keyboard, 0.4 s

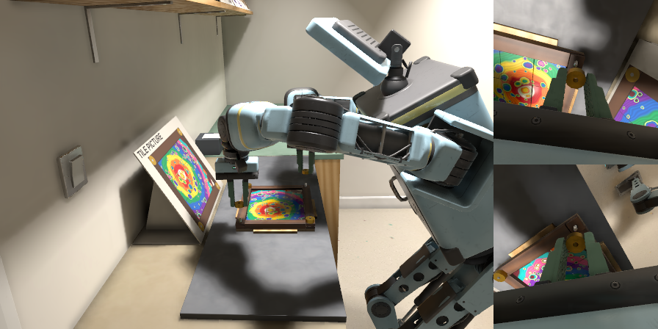R 170 456 1235, 0 100 0, 90 0 -44, 24. L -44 457 1006, 0 100 0, -100 0 6, 24. Base. Camera 558, -2 33 94, 100 5 0

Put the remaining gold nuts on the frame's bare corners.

R> f26 x24 L> f27 x24
